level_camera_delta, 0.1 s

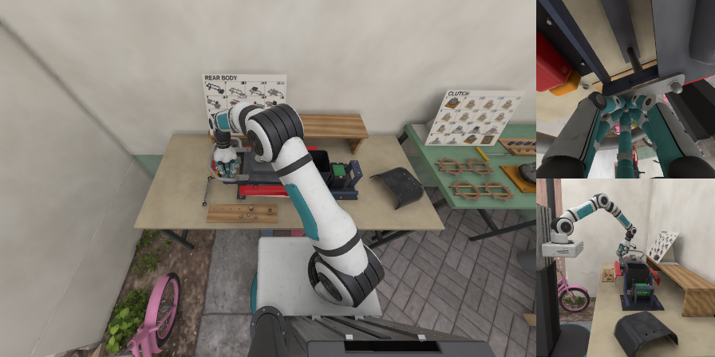R -189 709 479, 0 93 -37, 25 -36 -90, 8, tips 0 -15 146, 14 -4 147, 7 9 147, -6 7 148, -11 -4 147. Base. Head 0 57. Camera 906, 0 84 54, 100 0 0

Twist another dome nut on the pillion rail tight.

R500501501500509496492t500510494i483506490m490486490r510487488l517506489 B500500500
